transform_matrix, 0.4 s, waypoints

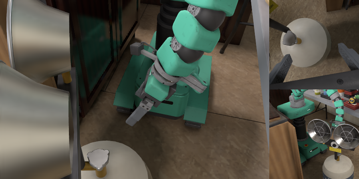R 660 -12 572, 13 -47 -87, -99 -5 -12, 100. Camera 1084 93 1067, -69 -18 -71, -26 97 1
matrix: -0.014 -0.991 0.131 0.660 -0.880 -0.050 -0.472 -0.012 0.474 -0.121 -0.872 0.572; gripper: 0.100

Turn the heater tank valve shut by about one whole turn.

matrix: 0.502 -0.791 0.350 0.724 -0.625 -0.611 -0.486 -0.039 0.598 0.026 -0.801 0.520
